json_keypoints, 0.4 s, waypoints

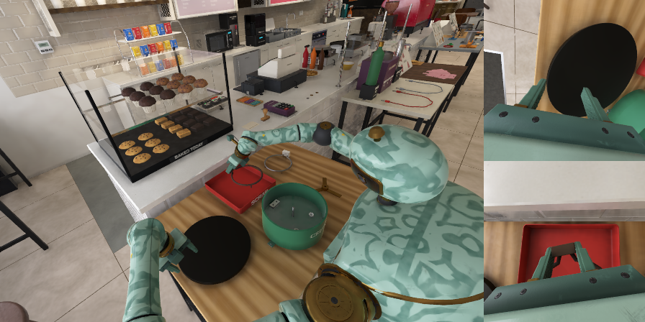R 753 -55 88, 51 14 -85, 25 -97 -1, 39. L 533 345 68, 0 -31 -95, 0 -95 31, 69. Base. Camera 89 442 730, 61 -52 -59, -69 -72 -8
{"right": {"points": [691.9, -72.7, 190.1, 745.7, -26.7, 88.8, 760.4, -84.1, 87.9]}, "left": {"points": [532.8, 381.9, 182.4, 533.4, 303.0, 81.8, 533.2, 387.4, 54.6]}, "base": [0.0, 0.0, 0.000]}

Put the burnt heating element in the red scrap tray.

{"right": {"points": [691.4, -72.4, 140.0, 746.7, -31.4, 38.7, 758.9, -79.1, 38.0]}, "left": {"points": [532.3, 381.9, 182.7, 533.1, 303.0, 82.0, 532.8, 387.4, 54.9]}, "base": [0.1, 0.2, 0.000]}
